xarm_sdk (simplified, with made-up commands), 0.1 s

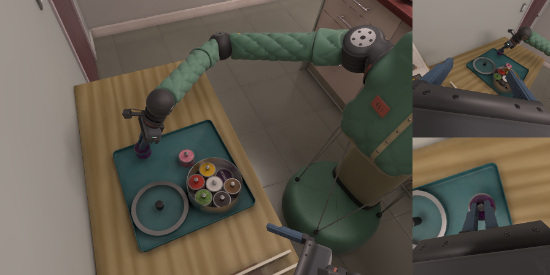R 895 -364 95, 45 -7 -89, -14 -99 1, 14. L 791 175 340, 52 -79 -33, -84 -54 -3, 110. Camera 950 249 950, -26 -51 -82, -89 46 -1
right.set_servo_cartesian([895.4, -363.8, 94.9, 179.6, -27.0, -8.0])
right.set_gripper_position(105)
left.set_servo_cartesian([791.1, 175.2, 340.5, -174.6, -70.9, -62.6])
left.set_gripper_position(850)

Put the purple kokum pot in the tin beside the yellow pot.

right.set_servo_cartesian([860.1, -331.7, 110.3, 179.6, -26.9, -5.5])
right.set_gripper_position(51)
left.set_servo_cartesian([791.2, 175.3, 340.4, -174.6, -70.9, -62.7])
